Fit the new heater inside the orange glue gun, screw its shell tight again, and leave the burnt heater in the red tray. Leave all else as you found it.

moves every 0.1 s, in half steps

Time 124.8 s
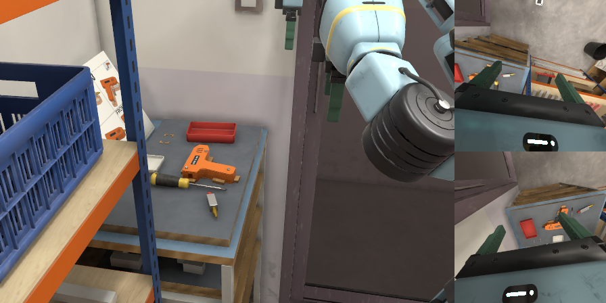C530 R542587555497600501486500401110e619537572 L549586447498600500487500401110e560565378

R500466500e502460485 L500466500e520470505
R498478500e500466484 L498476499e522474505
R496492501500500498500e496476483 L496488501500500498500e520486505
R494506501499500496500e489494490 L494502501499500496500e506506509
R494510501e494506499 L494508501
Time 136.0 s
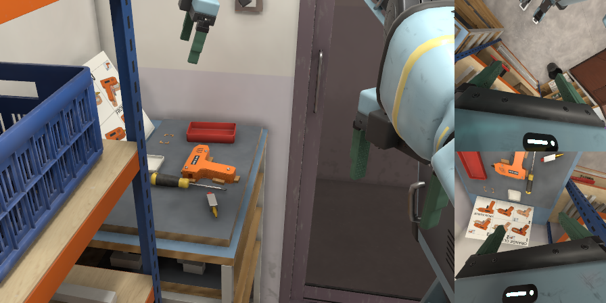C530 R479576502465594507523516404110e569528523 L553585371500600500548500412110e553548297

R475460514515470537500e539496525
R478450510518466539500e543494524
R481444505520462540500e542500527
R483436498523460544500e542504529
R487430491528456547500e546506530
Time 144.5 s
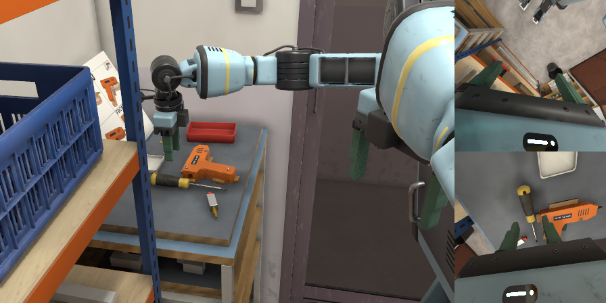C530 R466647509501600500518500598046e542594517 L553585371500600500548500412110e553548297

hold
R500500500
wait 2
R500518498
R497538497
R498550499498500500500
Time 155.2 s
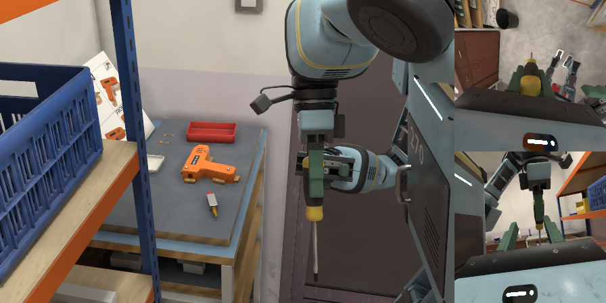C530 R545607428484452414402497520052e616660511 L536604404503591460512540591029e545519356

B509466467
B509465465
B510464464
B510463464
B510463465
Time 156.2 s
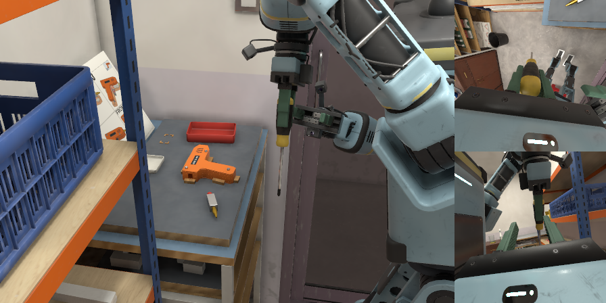C530 R546607484463452421410497544052e636660547 L531604464492591460535540585029e527519415

B506477477
B505481481
B504486486
B503490490
hold
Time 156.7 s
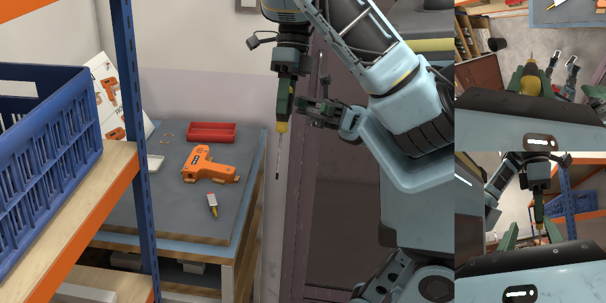C530 R548607497458452423413497550052e642660555 L532604477490591460540540583029e525519431

hold
hold
hold
hold
hold
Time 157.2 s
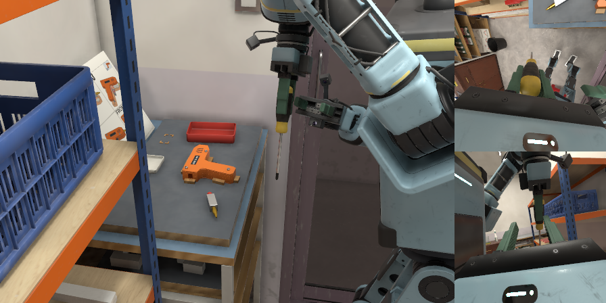C530 R548607496458452423413497549052e642660555 L532604476490591461539540583029e525519431

L490502509500516492500
L479506515500534484500
L470508520501546479500
L466508523501554477500
L465508527502556477500
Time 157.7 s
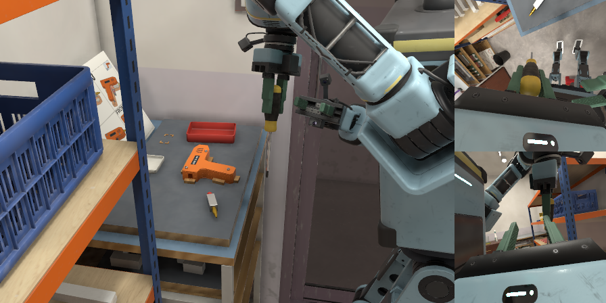C530 R548607496458452423413497549052e642660555 L525606481491593465574530561029e518526430

L465508527502558477500
L465508525502558477500e477530499
L465510525501558477500
L465508527501558479500
L465508527503558481500
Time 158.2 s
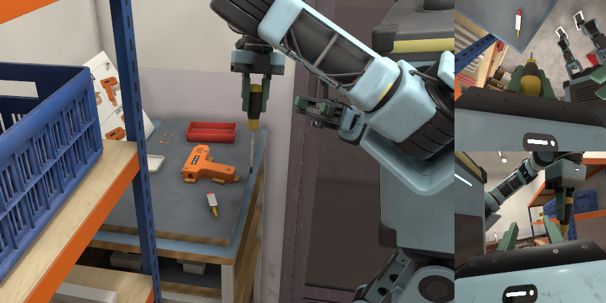C530 R548607496458452423413497549052e642660555 L515608489494595471599510512029e511535431

L465508525503560481500
L467510525503560481500
L465508525504560483500
L465508525504560483500e489524507
L465508527504560483500
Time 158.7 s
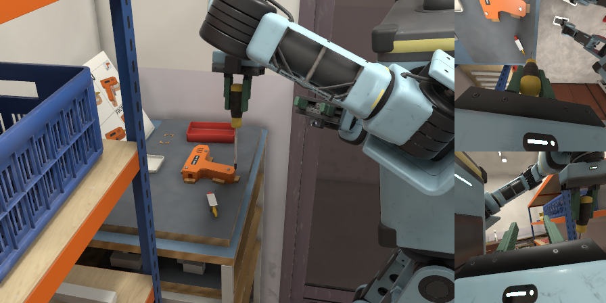C530 R548607496458452423413497549052e642660555 L505611496496597478590494456029e506544432

L465508527504560484500
L467508525505560486500
L465508527505562486500
L465508527505562486500
L465508527505560486500
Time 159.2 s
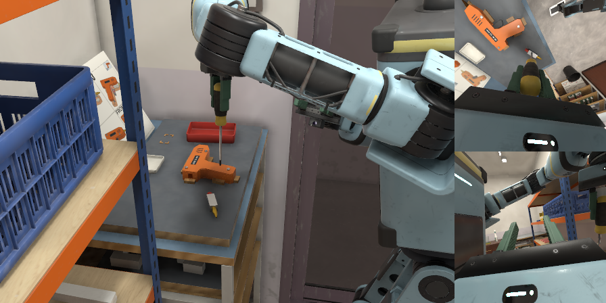C530 R548607496458452423413497549052e642660555 L496613502497599484555488417029e503552435

L465508525505560488500
L467508525506562490500
L467508525506562490500e499516515
L465508527508562490500e500516518
L465508527508562492500
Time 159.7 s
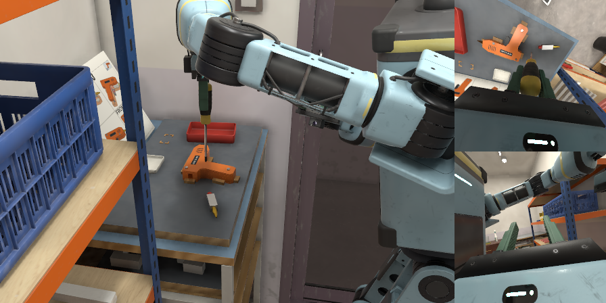C530 R548607496458452423413497549052e642660555 L487615509500600491499491400029e503558439

L465508527507562494500
L465510527507562494500
L465508527509562494500
L465506525509560496500
L469506524507558496500
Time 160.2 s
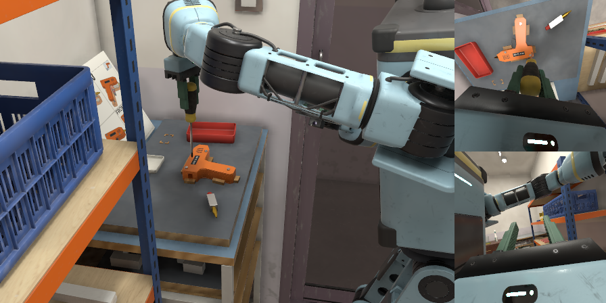C530 R548607496458452423413497549052e642660555 L476617517502600499440500420029e503565446

L474506519506548499500
L481506515504534499500
L490502509502518500500
hold
hold
hold
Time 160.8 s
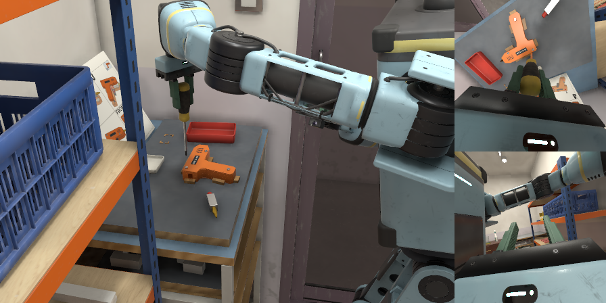C530 R548607496458452423413497549052e642660555 L473619520503600500424502435029e505567451

hold
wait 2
L501514496
L501530494
L501536494
L499528496
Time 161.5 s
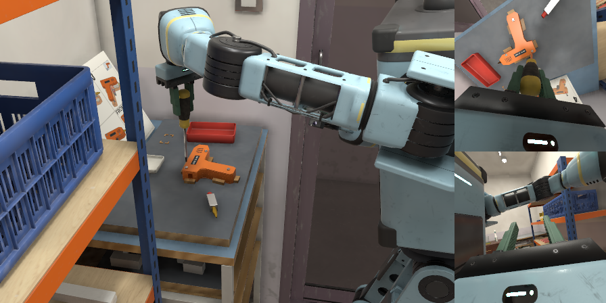C530 R548607496458452423413497549052e642660555 L473624519503600500424502435029e504569449

L500520498
L500512498
L501510498
L500510500
L500508500500490500500
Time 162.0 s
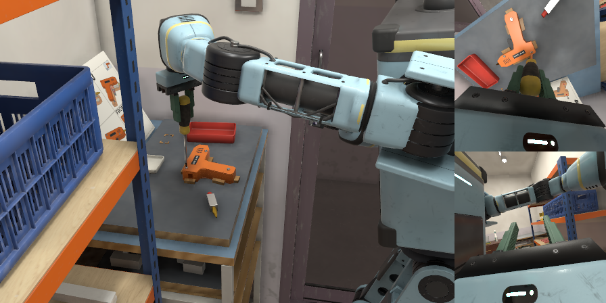C530 R548607496458452423413496549052e642660555 L473627518503600500424502435029e503571448

L500508500500476500500
L500508500502462500500
L500508500502450500500
L500508502500440500500
L500508502500432500500
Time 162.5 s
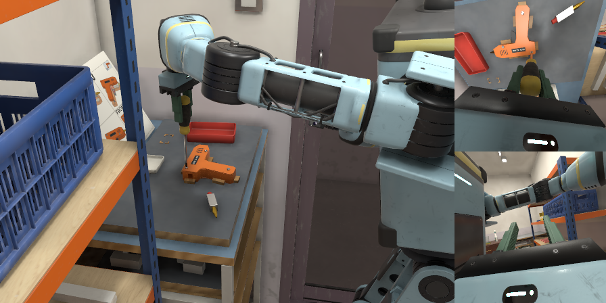C530 R548607496458452423413497549052e642660555 L473627518502600501454502411029e503571447

L502508501502430500500e499492494
L502506500502430500500
L502506501502430500500
L502506501501430498500
L503506503501432498500
